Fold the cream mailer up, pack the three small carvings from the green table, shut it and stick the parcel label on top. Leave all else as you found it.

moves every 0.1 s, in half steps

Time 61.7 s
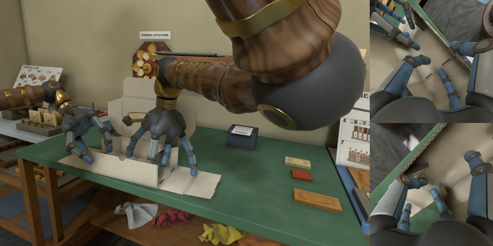C516 R488582411493600507531495595019t500476679i610500679m493515681r390500679e535507311 L441580423572563471462501408154t500572676i515500678m501399679r463502676e330534358

R479518507494500490500t500502501 Lt500490500m500510502r484500504
R491508502t500499500e492494521
Rt500495499
hold
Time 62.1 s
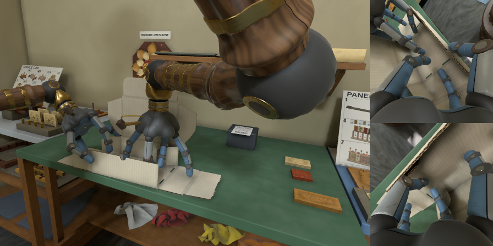C516 R485584412497600504531497595018t500478679i610500679m494515681r390500679e533505316 L441580423572563471462501408150t500569676i515500678m501399679r462502676e330534358

Lt500500499r484497504
Lr484496504
Lt500497499r484495504
Lt500493500r484494504
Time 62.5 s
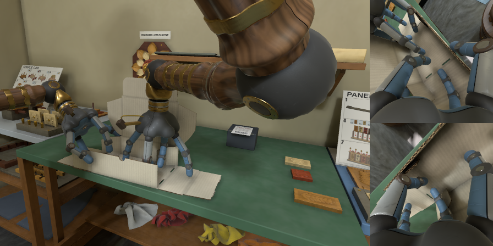C516 R485584412497600504531497595021t500474679i610500679m494515681r390500679e533505316 L441580423572563471462501408153t500572676i515500678m501400679r462501676e330534358

Rt500495500i499500500m502506500r502500500 Lt500490500r484493504
R514492494504500501500t500488500i493500500m506523498r507500500 Lt500488500
R533478484509500507500i488500500r512500500
R559466475513500514500i489500500r512500500 Lt500498500r488501503
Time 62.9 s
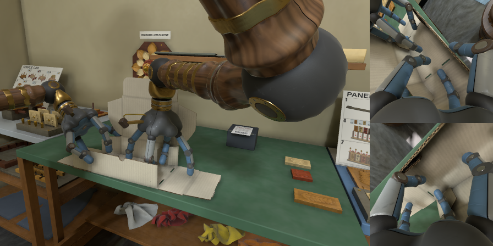C516 R488582411495600507531495595043t500466678i602500679m500529679r398500679e536506311 L441580423572563470462501408153t500570677i515500678m501397679r463499676e330534358

R581458471514500523500i489500500r512500500e546502409 Lt500498499r484501504
R594452470515498529500i489500500r512500500e545498407 Lr484501504
R596448469512498532500i489500500r512500500e537496413 Lt500497498r484499504
R590456469512494530500i489500500r512500500e526498422 Lt500495498r484497504
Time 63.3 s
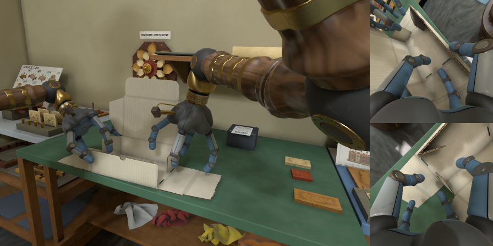C516 R503574406479597515531492595055t500462679i590500679m500537679r412500679e545506292 L441580423572563471462501408153t500570676i515500678m501398679r463502676e330534359

R583466471515488527500i489500500r512500500 Lt500494499r484495504
R571482476518482524500i489500500r512500500
R557498481520478518500i489500500r512500500
R546508486523476513500i488500500r512500500
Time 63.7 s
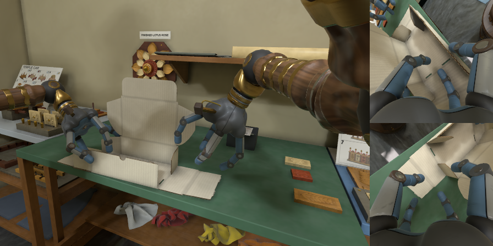C516 R520568400458588523523486596056t500462679i576500679m500538679r426500679e547507279 L441580423572563471462501408149t500569675i515500678m501400679r462501677e330535358

R541512487524474511500i488500500r512500500
R539512486522474510500i488500500r512500500
R539512486522474510500i488500500r512500500e501500498
R541512487523474508500i488500500r512500500e503496505
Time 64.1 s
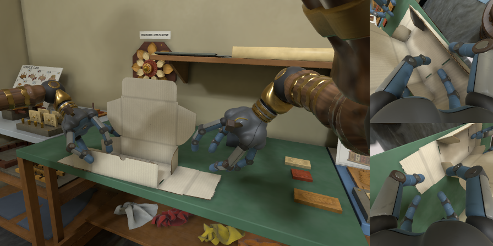C516 R530570397444578528504468595056t500462679i560500679m500538679r443500679e546509276 L441580423572563471462501408149t500569675i515500678m501400679r462501677e330535358

R541512487523474508500i487500500r512500500e501496513
R539514488522474510500i487500500r512500500e500496523
R539514488522474510500i487500500r512500500e503492532
R539512488523474508500i493500500r505500500e504488538
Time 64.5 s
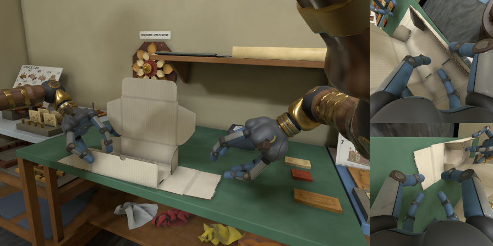C516 R538573395432568529489452587056t500462679i545500679m500538679r457500679e546508280 L441580423572563471462501408149t500569675i515500678m501400679r462501677e330535358

R539512488523474508500i494500500r505500500e504484545
R523508492515482506500e504486538
R507502498i497500500
hold
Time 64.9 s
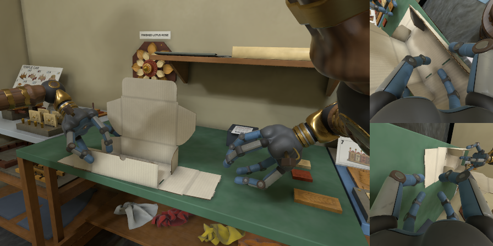C516 R544575393425561527481442579056t500462679i539500679m500538679r462500679e547506286 L441580423572563471462501408149t500569675i515500678m501401679r462501677e330535358

hold
hold
R498498499500500500500
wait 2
Lt500507501r489499503
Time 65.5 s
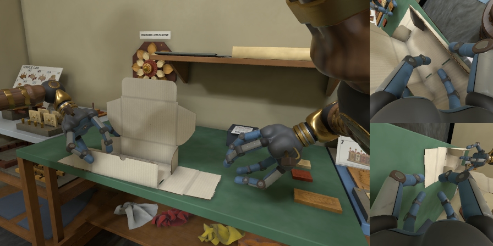C516 R544575393426561527480442579056t500463679i538500679m500538679r462500679e547506286 L441580423572563471462501408149t500569675i515500678m501401679r462501677e330535358

Lt500514501m500510502r484499504
Lt500517500r484498504
Lt500516500m500510502r484496504
Lt500512500m501510502r484494504
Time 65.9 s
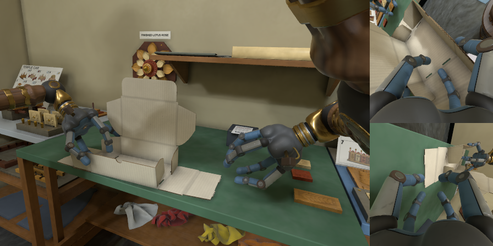C516 R544575393426561527480442579056t500463679i538500679m500538679r462500679e547506286 L441580423572563471462501408166t500588676i515500678m501402680r462502677e330535358

Lt500505502r484492504
Lt500494503r484490504
hold
hold
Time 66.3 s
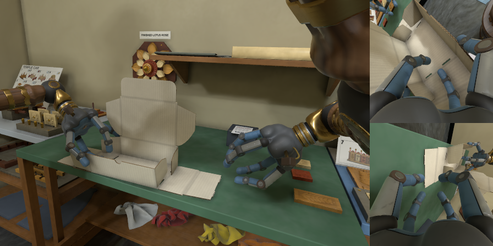C516 R544575393426561527480442579056t500463679i538500679m500538679r462500679e547506286 L441580423572563471462501407167t500589679i515500678m502402680r462500678e330535358

hold
hold
Lt500482500m498505500r487500502
Lt500472500m498515502r487499502
